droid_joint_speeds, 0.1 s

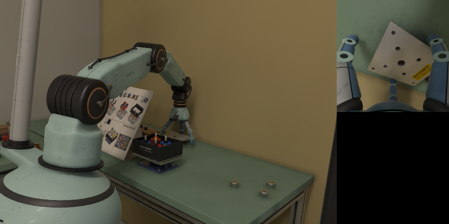R joints -18 61 48 -3 62 -70, 628 218 31, 1 1 -100, 0 100 1, 142, tips 0 -82 146, 71 41 146, -71 41 146. Torso joints 268. Base. Camera -478 -728 472, 72 66 -22, 68 -73 5

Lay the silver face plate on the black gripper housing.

[0.00, -0.01, 0.01, 0.00, -0.01, 0.00, 0.04, 0.000, 0.029, 0.002, 0.000, 0.000, 0.000, -0.028, 0.009, 0.001, 0.000, 0.000, 0.000, 0.00]
